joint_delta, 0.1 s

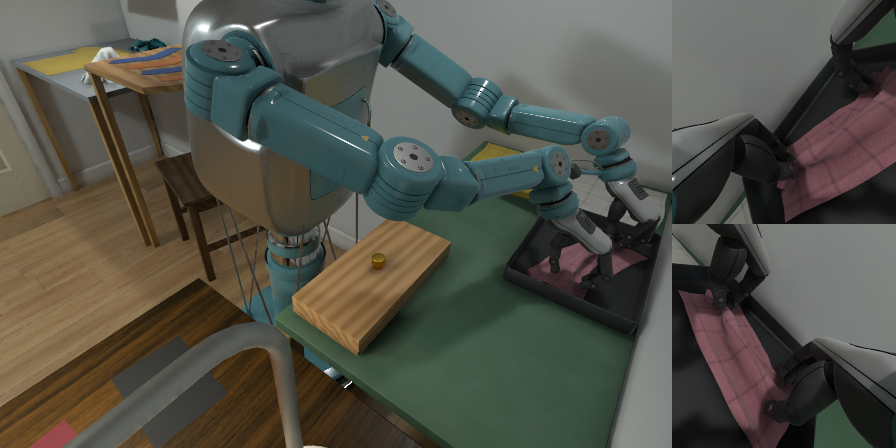R joints 81 -4 -86 56 33 -70 75, 635 42 29, 1 0 -100, 100 -9 1, 37, tips 15 21 124, 21 73 125, 4 73 125. L joints 65 17 -37 55 42 -58 -5, 704 189 28, 2 0 -100, -93 38 -2, 0, tips 14 -38 126, 19 -51 126, 5 -52 125. Torso joints 231. Base. Camera 554 -647 552, -43 67 -60, 84 54 -1

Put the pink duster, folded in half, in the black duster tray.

Rt500500500i500500500m500500500 L500500500500500500500528t500516499i501480501m499481500 B500500500
